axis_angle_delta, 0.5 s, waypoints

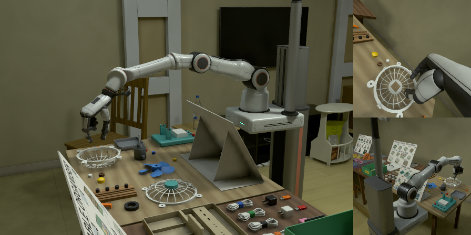R 932 126 118, 1 0 -100, 94 34 1, 22, tips 21 36 176, 21 97 178, 9 62 105, -14 57 93, -31 55 84. Base. Camera 1072 1754 631, -29 -92 -26, -95 31 -1

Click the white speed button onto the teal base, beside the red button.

position: 0.0 0.4 -0.1; rotation: -1.00 -0.03 -0.01 0.5; gripper: 2.1; thumb: 0.0 0.0 0.0; index: -0.1 -0.1 0.0; middle: 0.0 0.0 0.0; ring: 0.0 0.1 -0.1; little: 0.0 0.0 0.0
base: -0.8 11.3 0.1
